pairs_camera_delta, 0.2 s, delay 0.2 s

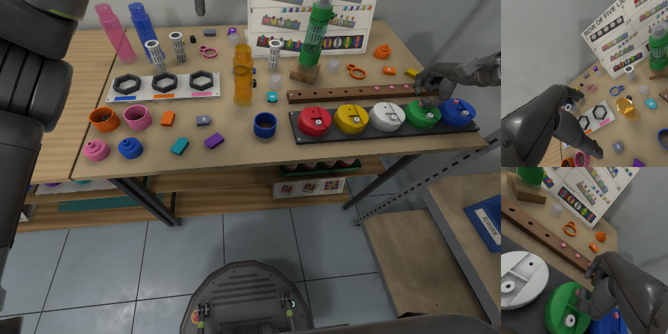R 467 -188 567, -2 45 89, -11 -89 45, 9, tips 17 30 106, 18 64 108, 7 44 73, -10 41 62, -22 40 57. L -86 -302 352, -2 50 86, 10 86 -50, 96, tips 15 12 123, 21 -106 124, 4 -106 125, -13 -107 122, -28 -104 102. Base. Camera 1231, 2 -50 -86

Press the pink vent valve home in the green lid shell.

R: position x=+0 y=+6 z=+7 grip=+1 thumb thumb_x=+1 thumb_y=-1 thumb_z=+1 index index_x=+0 index_y=+0 index_z=+0 middle middle_x=-1 middle_y=+0 middle_z=+1 ring ring_x=+0 ring_y=+0 ring_z=+3 little little_x=+1 little_y=-1 little_z=+2 | L: position x=+0 y=+0 z=+0 | base forward=+0 left=+0 turn_left=+0.0
